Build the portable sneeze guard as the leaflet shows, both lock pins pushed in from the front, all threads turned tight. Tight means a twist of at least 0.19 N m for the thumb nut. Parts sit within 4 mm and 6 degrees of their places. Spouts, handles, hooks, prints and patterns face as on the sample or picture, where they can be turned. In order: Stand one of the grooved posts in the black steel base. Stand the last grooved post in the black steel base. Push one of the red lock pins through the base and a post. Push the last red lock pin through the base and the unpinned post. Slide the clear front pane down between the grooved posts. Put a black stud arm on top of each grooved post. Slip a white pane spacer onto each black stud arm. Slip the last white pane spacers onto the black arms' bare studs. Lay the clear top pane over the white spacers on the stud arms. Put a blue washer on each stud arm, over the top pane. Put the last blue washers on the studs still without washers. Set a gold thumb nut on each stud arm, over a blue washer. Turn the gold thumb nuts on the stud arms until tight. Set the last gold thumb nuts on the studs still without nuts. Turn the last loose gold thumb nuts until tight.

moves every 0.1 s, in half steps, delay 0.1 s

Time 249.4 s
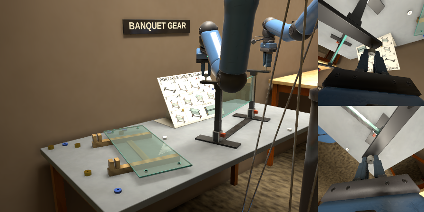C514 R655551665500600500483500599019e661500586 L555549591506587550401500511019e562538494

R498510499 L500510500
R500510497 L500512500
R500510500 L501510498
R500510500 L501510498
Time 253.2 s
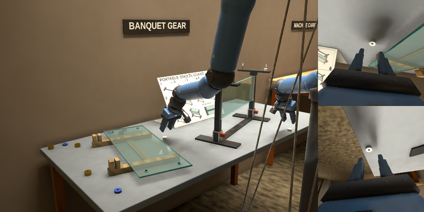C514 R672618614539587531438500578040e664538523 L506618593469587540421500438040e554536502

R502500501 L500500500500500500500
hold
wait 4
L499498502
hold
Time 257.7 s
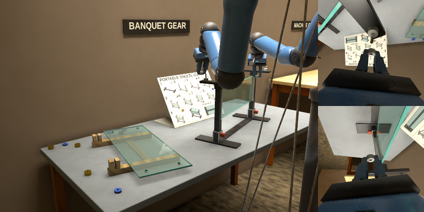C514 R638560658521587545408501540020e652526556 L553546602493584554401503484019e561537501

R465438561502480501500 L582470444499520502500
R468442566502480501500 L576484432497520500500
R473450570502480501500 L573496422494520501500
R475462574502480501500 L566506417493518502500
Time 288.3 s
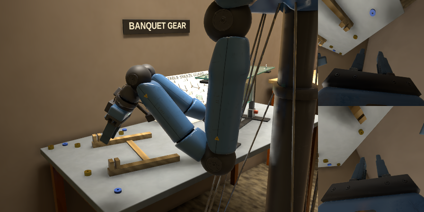C514 R449579513437570467512467407030e554581536 L456581468452586516473503404036e540583434

hold
hold
R495506516502502498514 L500506500500500500508
R490514537504506498500 L502514502
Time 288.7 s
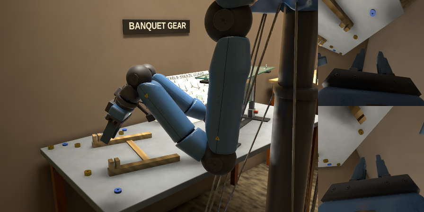C514 R450579513437570467512467406030e554581536 L457581468452586516473503404036e540583434

R486524565504508496500 L504522502500502500500
R481534587506510494500 L506528502498504500500
R479538595508514492500 L506534502
R478538597510514493500 L506534504500502500500
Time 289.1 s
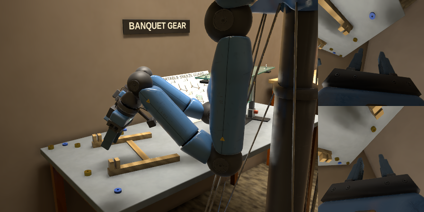C514 R446585529437573474505470405044e553581538 L458586468452586516472502404044e543583433

R478536599510512493500 L506534504500502500500
R480536599508514492500 L506534502500504500500
R480538597508514492500 L506534502
R480536597508512494500 L506534504498502500500
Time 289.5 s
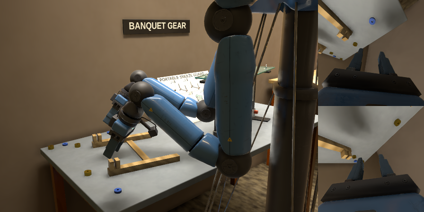C514 R442592548439578484495476403044e549580542 L459593469453586517470502405044e549583430

R482536599508512494500 L506534504498502500500
R482536599510514493500 L506534502500504500500
R482534597510514493500 L508534502500504500500
R482534597508512492500 L508532502
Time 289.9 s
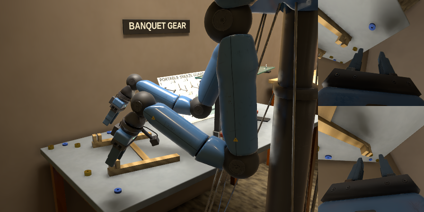C514 R437602572443582496483484403044e543577547 L460602470453587517468502405044e553582428

R482534599508512494500 L506532502498502500500
R484534599508512494500 L506534504498504500500
R484534599510512493500 L506534504
R484532599510512493500 L506534502500502502500
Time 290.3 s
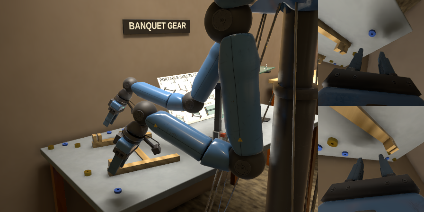C514 R433610594447585506474491404044e536573555 L461610471454587517466500406044e556582426

R486532597508514494500 L508534502500502502500
R489530592508512494500 L508530502500504500500
R492522572508508494500 L506524502
R493514548504506496500 L502516502
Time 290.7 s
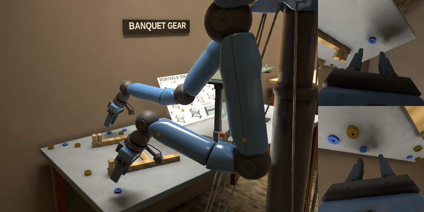C514 R430617615452587516466498406044e528566564 L463617471453587518464500407044e559581424

R497506522 L502508500
R500500506502502500500
hold
hold
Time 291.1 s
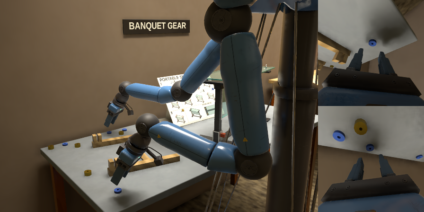C514 R430618620454587518463500407044e525563567 L463618471454587518464500407044e560581424

R498510500 L496510502
R494524500 L492522502
R492532502 L490532501
R492536502 L490536503
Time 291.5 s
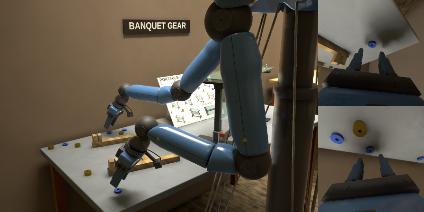C514 R429621620454587518463500407044e524562567 L462621472454587518464500407044e560581424

R494534502500500502500 L490534503
R496526502500500502460 L492526502500500500460
R498514502500500500460 L496516500500500500460
R500506500500500500460 L498506500500500500460
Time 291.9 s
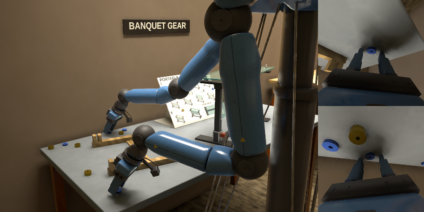C514 R428628620453586518463500407044e522560568 L460628472454587518464500407044e558581425

hold
R500500498500500500469 L500500500500500500460
hold
hold
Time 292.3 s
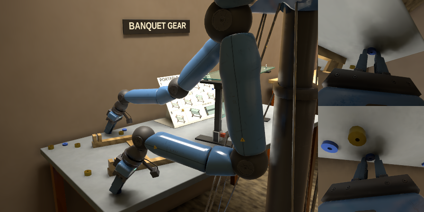C514 R428629620453586518463500407023e521560569 L460629472454587518464500407023e558582425

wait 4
R500484500 L500490500
R502466502 L502480500
R508446506 L502468502
R515426513502502500500 L502460506500502500500
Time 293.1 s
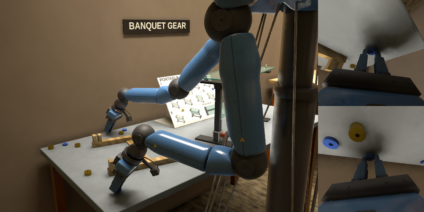C514 R428625620453586518463500407023e522561568 L460627472454587518464500407023e558582425

R527414524504506500500 L499458514500506500500
R536414530504510500500 L499460522500508500500
R542414532502512500500 L500462534500510500500
R546414533502512500500 L499466546500514500500
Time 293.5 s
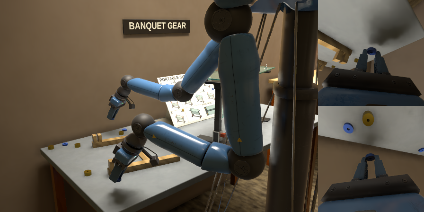C514 R432610624453586521460502408023e527564568 L460619474454587520461500408023e556582426

R546412533504512500500 L499468550500516500500
R544412531504512498500 L499468550500516498500
R544412533502512496500 L499468552502516498500
R542410534502512496500 L499468552502516500500
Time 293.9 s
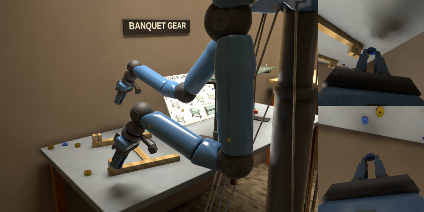C514 R443588632456585529451504413023e529565570 L460611486457587525450500413023e549583429

R542410536502514496500 L501468552500516500500
R540410538500514496500 L501466552500514498500
R538410540500514496500 L501468550500514498500
R538412542500514496500 L501468550500516500500
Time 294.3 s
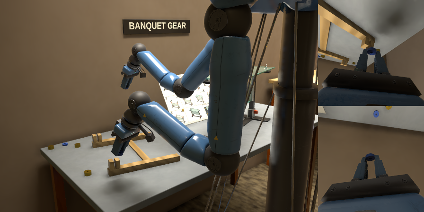C514 R451571638461586533444506417023e527560576 L460605496460587529441500419023e541583434

R540414542500514496500 L501468550502516500500
R540412542502514496500 L501466552502516498500
R544414545504514498500 L501466550500516498500
R549420547506514502500 L501468550500516500500
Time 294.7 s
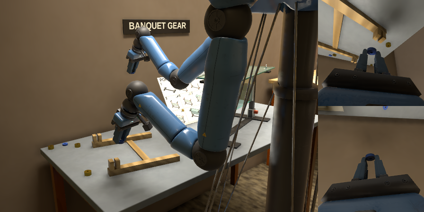C514 R461549649467587538435509424023e523551585 L460596509465587535431502427023e533582441

R555424549508514504500 L501468550500516500500
R559428549508516506500 L503466552500516500500
R563434554508516506500 L503466550500514500500
R567442556508514506500 L503466550502514498500
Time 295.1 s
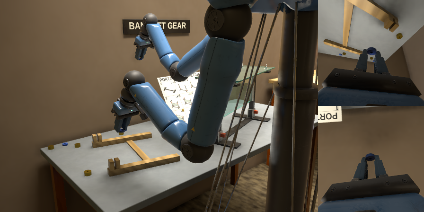C514 R473532659469583546427510433023e524544593 L460589520470587538423501436023e526580450

R571450556506514508500 L501466550502516498500
R575458558504514508500 L501466550500516500500
R579466559502512508500 L503466550500514500500
R579472561500510508500 L503466548500514500500
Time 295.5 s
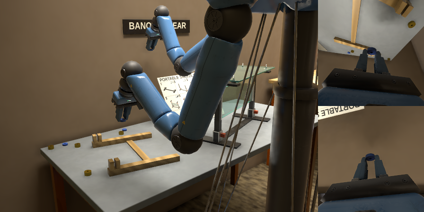C514 R489521672470580552419508442023e531539602 L460582531475587542416502446023e519577458

R579476561498510506500 L503466548500516500500
R575476558496512506500 L503466546500514500500
R558482545 L502474536500512500500
R536488530498504502500 L501484522502508500500
